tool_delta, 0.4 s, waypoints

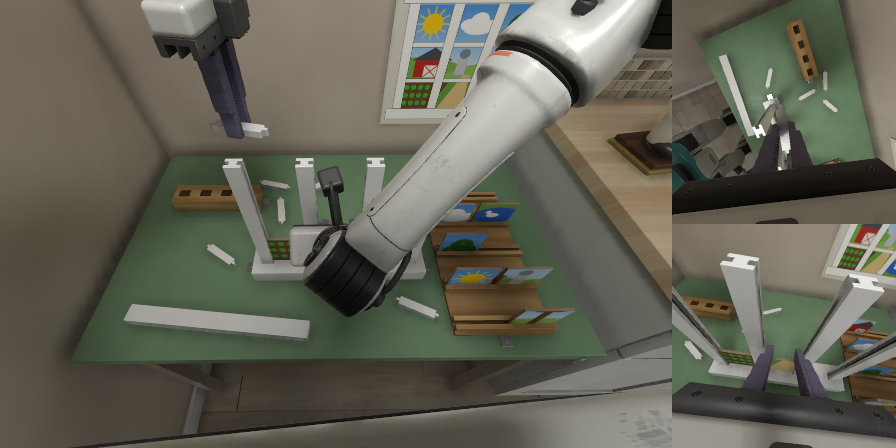R 6 418 309, -1 70 72, 100 0 1, 38. L -146 254 377, 0 100 0, 21 0 98, 17. Base. Head -5 53. Camera 1340, 0 80 60, 100 0 0

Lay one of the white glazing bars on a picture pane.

R500500500 L348483499500500476483 B500500500 E500500
